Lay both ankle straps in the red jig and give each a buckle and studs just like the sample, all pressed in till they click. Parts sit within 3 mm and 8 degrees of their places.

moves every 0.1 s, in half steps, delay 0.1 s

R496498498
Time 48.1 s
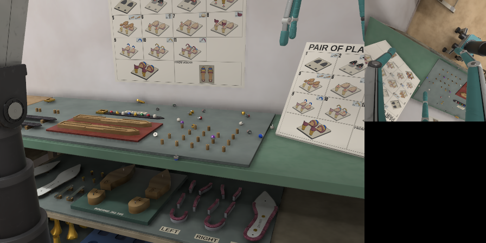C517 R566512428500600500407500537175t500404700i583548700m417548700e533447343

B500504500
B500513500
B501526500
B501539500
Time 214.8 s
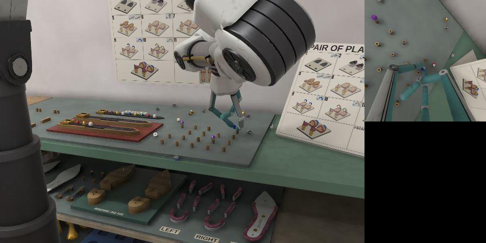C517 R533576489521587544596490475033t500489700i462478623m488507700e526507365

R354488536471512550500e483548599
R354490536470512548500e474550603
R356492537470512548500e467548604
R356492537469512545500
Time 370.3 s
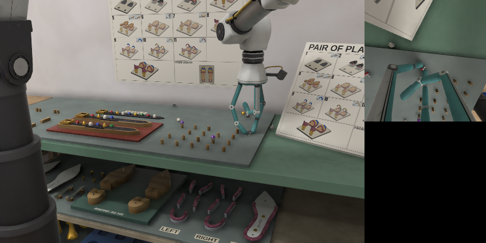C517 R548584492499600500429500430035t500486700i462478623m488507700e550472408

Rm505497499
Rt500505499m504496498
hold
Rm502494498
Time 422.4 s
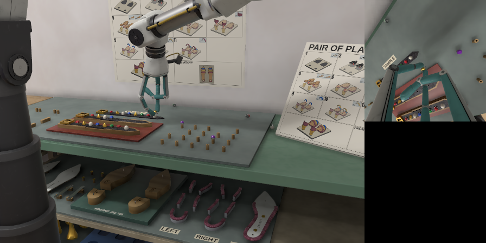C517 R474576525489594533496532405033t500488700i462478623m489507700e539479436

R394518475543504594500
R402524477539502590500
R425528481533502574500
R445530485523502553500
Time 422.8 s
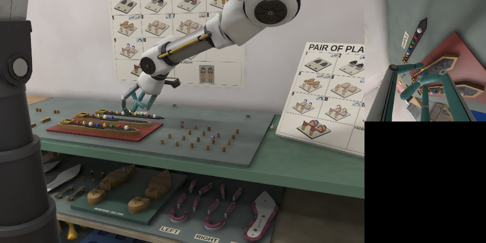C517 R454576523448567552473545415033t500488700i462478623m489507700e540492417

R467522491516502532500
R480514495
hold
hold
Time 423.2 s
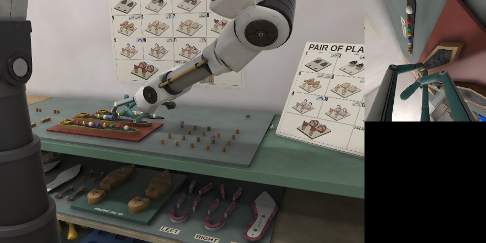C517 R446579522435548559461546420033t500488700i462478623m489507700e536500411

hold
hold
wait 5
R496500498
R497502496497500501500
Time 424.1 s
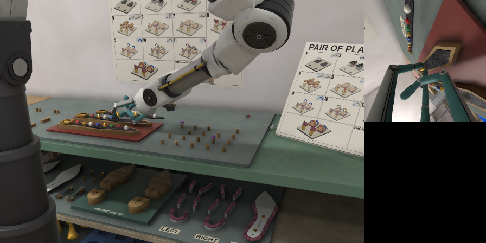C517 R446579521434547559461546420033t500488700i462478623m489507700e535501411

R497504496
R499504497
R497506496
R496504498
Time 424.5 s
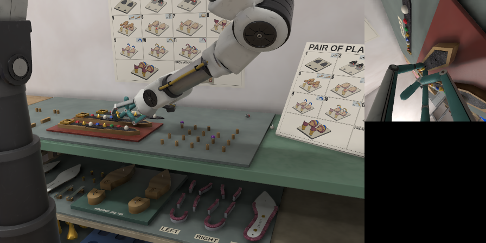C517 R446580521434547559460544420033t500488700i462478623m489507700e535501411

R496504498
hold
hold
hold
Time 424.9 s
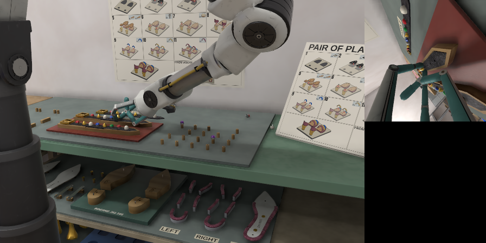C517 R446581521434547559460544420033t500488700i462478623m488506700e535501411

hold
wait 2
R496496498
R496494498
R496492498
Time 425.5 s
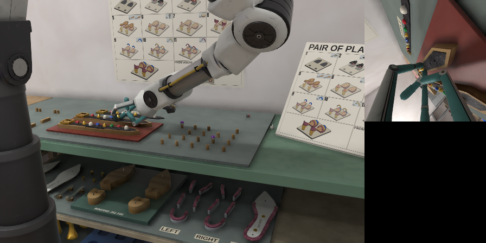C517 R446580521434547559460544420033t500488700i462478623m488506700e535501411

R496492498
R498492499
hold
hold
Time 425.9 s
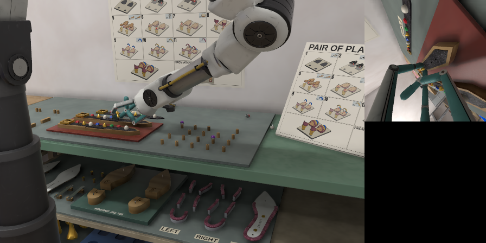C517 R446580521434547559460544420033t500488700i462478623m488507700e535501411

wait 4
R496500500
R493500501502502501500
hold
hold
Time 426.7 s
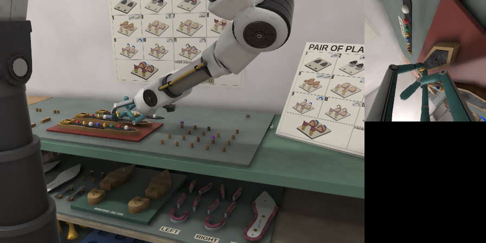C517 R445580521434547559460545420033t500488700i462478623m488507700e535501411

R496500500
R498502499
R498504499
R498504499
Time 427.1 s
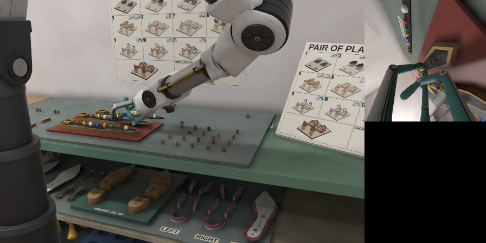C517 R445580521434546559459545420033t500488700i462478623m488507700e534502410

R496502498
hold
hold
hold
hold
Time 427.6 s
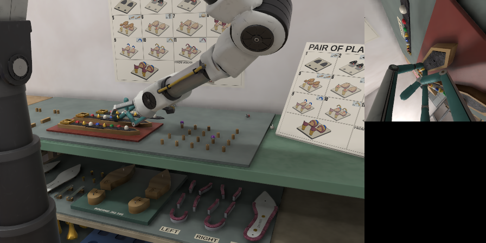C517 R445581521434546559459545420033t500488700i462478623m488507700e534502410

hold
hold
Rt500498499m497502500
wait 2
Rt500496501
Rt500496501
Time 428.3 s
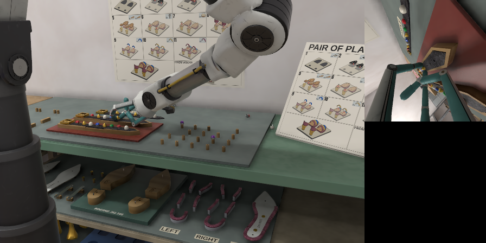C517 R445581521434546559459545420037t500486699i462478623m485508700e534502410

hold
hold
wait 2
R498486499
R499474502498500499500
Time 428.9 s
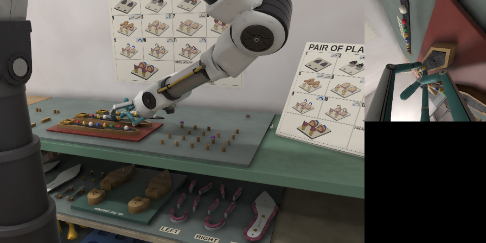C517 R445581521434546559459545420039t500483700i462478623m485508700e534502410

R507468512495502496500
R520472527488506492500
R543476559477512487500
R565478587467518482500
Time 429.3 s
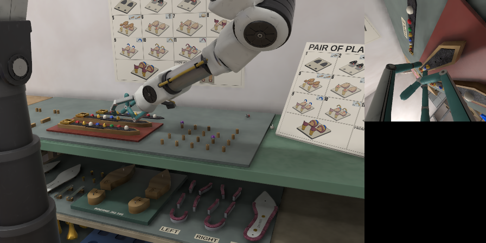C517 R446577523436549559459544420039t500483700i462478623m485508700e536500411

R584480612461524479500
R594484623460526476500
R598486628461528475500
R597488629464528474500e473414634
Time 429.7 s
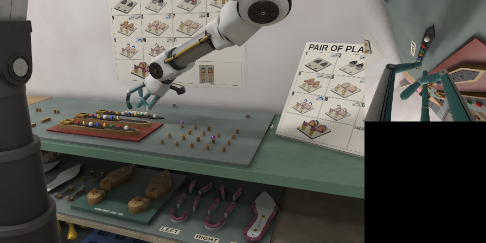C517 R459576539448565555454533418039t500483700i462478623m485508700e538488428

R597490629464530474500
R595492629467530473500
R589494619468530474500
R575496606475528474500
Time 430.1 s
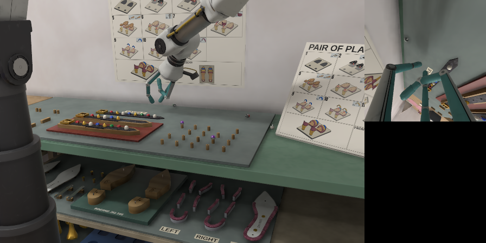C517 R476576559466581547445524420039t500483700i462478623m485508700e532476449

R557500579481522480500
R538502554487516485500
R522502528493510492500
hold
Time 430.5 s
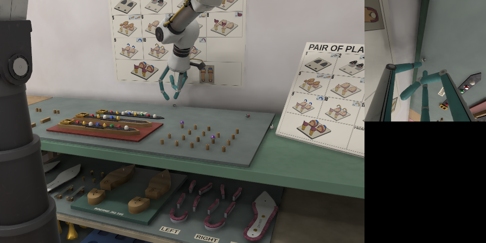C517 R488577574482590540437521425039t500483700i462478623m485508700e521472463

hold
hold
hold
R496498498
hold
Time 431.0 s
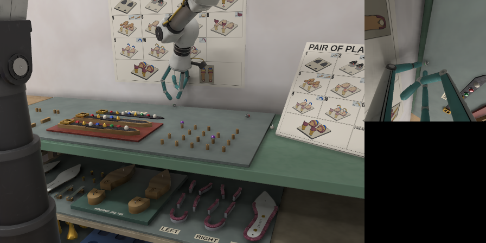C517 R490577576484591539436521426039t500483700i462478623m485508700e519472465

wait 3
R498508495508500502500
R501516489518500504500
R503526484525500508500
R503526486527500509500
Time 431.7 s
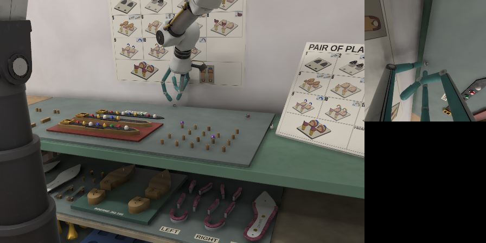C517 R490579575483588544436524427039t500483700i462478623m485508700e520474463

R497526492521500508500
R494524499
R491518505
R493514505
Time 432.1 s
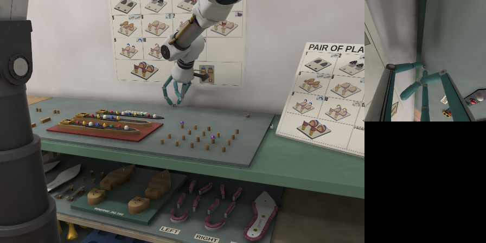C517 R490583575480583553435528430039t500483700i462478623m485508700e523480457

hold
hold
hold
hold
Rt500502501m503498500
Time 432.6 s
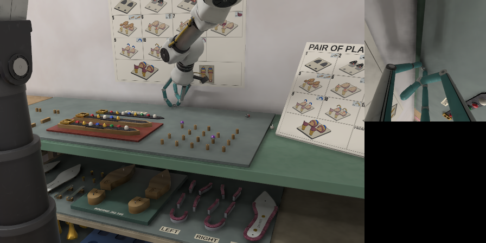C517 R490585576479582553434529430039t500483700i462478623m485508700e522481458

hold
Rt500503500m503498500
Rt500505499m503498499
hold
Rt500504499m505498499
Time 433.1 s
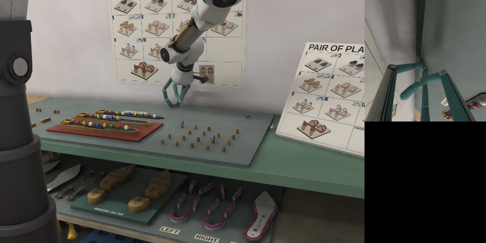C517 R489585576479582553434529430035t500486700i462478623m488507700e522481458

Rt500505499
hold
Rt500505499m505496499
Rm504496498
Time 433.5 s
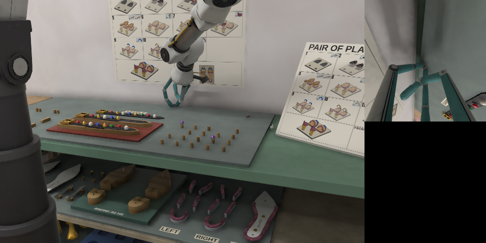C517 R490585576479582553434529430033t500488700i462478623m489507700e522481458

Rm504495498
hold
hold
hold
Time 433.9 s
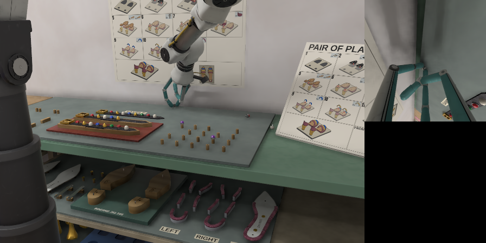C517 R490585576479582553434529430033t500488700i462478623m489507700e522481458

R496490494492516503500
R494482486480536508500
R492476476467566513500e493486514
R491474464458588513500
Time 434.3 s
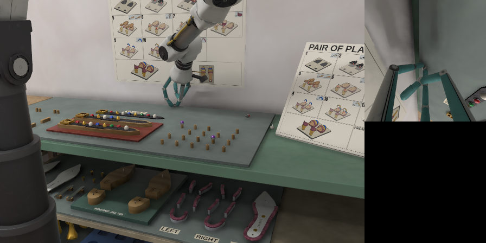C517 R490584574483585550427523436033t500489700i462478623m489507700e522481458

R490476457455606511500
R490480453457616506500
R488486447462622500500
R489490446470626494500e442508545
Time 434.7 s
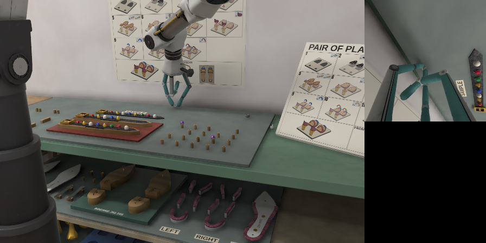C517 R490581567501594533402507483033t500489700i462478623m489507700e519479461

R489494446476626486500e433512547
R490496446483626481500e425516548
R490500446489626472500e416522546
R490502446496624467500e407528544
